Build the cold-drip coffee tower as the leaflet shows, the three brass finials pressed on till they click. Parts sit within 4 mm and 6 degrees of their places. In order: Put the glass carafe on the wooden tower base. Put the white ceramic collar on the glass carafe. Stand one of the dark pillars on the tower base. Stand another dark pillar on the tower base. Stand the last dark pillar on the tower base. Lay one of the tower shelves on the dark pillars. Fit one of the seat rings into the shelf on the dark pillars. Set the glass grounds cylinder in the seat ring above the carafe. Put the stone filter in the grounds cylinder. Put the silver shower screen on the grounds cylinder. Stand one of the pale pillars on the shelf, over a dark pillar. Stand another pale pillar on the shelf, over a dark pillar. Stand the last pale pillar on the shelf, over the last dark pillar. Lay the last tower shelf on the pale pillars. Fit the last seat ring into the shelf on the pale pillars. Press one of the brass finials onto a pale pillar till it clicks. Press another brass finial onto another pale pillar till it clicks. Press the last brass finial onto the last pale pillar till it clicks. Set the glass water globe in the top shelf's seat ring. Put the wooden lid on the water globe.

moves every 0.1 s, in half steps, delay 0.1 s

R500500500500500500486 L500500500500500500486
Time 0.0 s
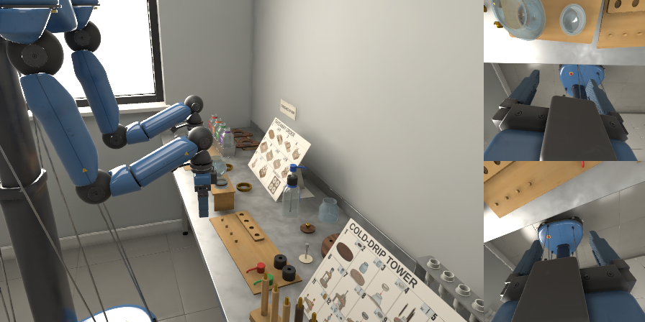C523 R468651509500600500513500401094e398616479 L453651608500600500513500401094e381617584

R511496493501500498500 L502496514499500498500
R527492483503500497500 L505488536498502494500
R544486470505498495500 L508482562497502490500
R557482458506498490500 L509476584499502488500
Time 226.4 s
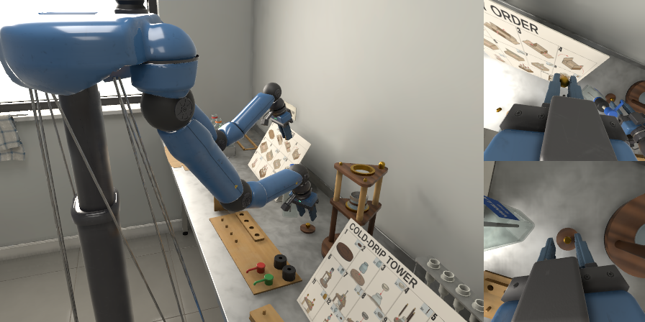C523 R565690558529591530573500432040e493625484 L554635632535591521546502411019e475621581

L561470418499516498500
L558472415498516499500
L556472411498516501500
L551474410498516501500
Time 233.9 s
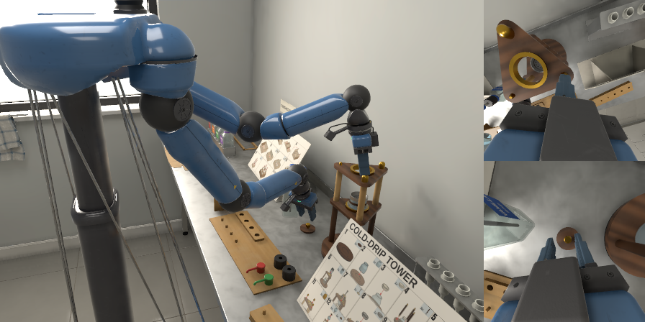C523 R565690558529591530573500432040e493625483 L591618502521597494478499403000e507589526

L504454547499492498500
R498498501500500500500 L501468582499488496540
L500492603499488496500
L501508607501486496500
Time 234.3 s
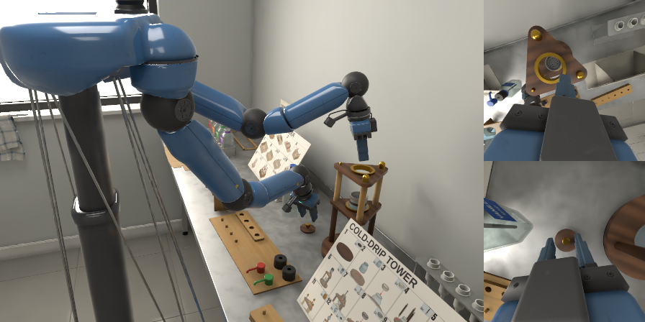C523 R566691558529591531573500432040e494625484 L593610514524597495484499401000e509587531

L498520606501486498500
L494524603501486498500
R499498498 L487526602501486498500
L480526600501486498500
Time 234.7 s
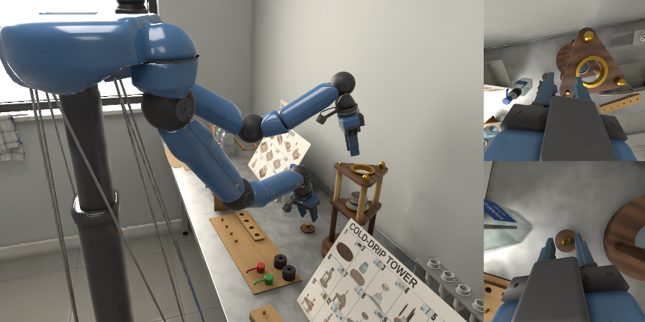C523 R566691559529591531573500432040e494624484 L592615538526596498495500400040e507595543

L477526601501484498500
L474528600501484498500
L470530599501486498500
L467530597501486498500
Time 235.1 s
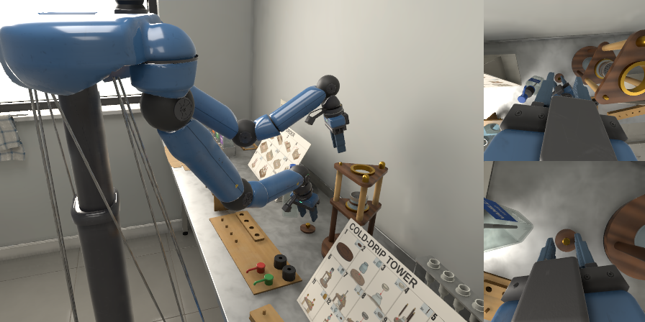C523 R566691558529591531573500432040e494625484 L587621561528596502506500400040e502603553

L465530596500486500500
L460530593500486500500
L456530592502484499500
L453532591502484499500
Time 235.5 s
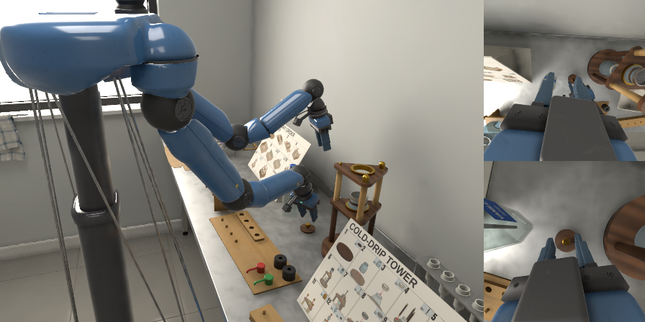C523 R566691558529591531573500432040e494625484 L578628582529596505517500401040e495610563

L449532590502484501500
L446530586502484501500
L443530585501484502500
L441532583501484502500
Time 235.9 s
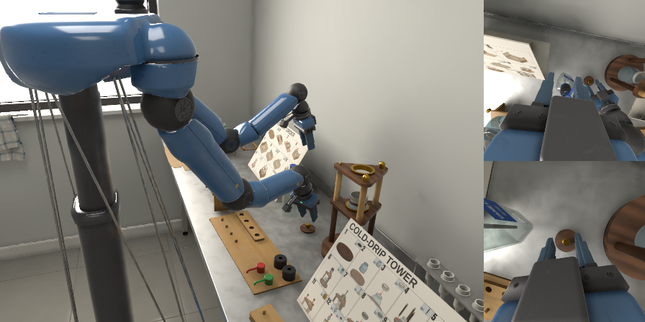C523 R566691558529591531573500432040e494625484 L567635602527596510529501404040e487616571

L436532581501484502500
L433532577501484502500
L433532575501484502500
L430532574501484502500
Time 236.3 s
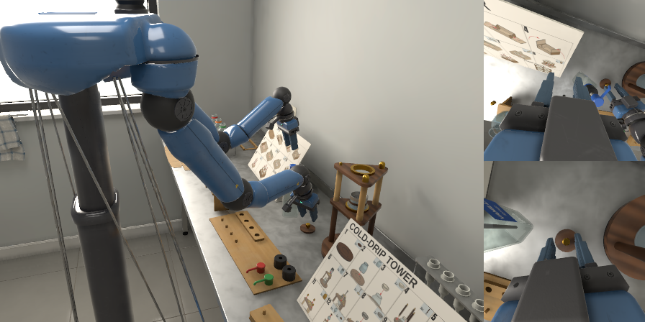C523 R566691558529591531573500432040e494625484 L553642620525596513541502409040e478621577

L428534572501484502500
L425534569501484502500
L422534566501484504500
L421536562499482504500
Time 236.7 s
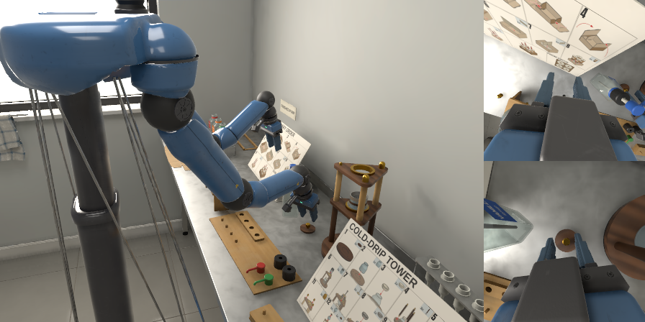C523 R566691558529591531573500432040e494625484 L537650636522596515551502414040e468626581

L418536558499482504500
L418536556499484504500
L417536555497484503500
L414538551497482503500
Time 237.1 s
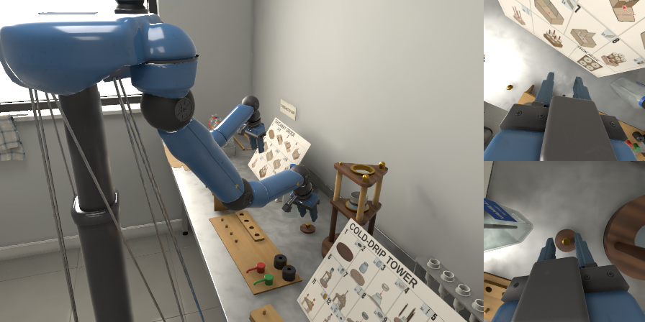C523 R566691558529591531573500432040e494625484 L518658649517597517562503422040e460629584

L411540548497482505500
L412540543497482505500
L412540541497482505500
L411544538495482503500
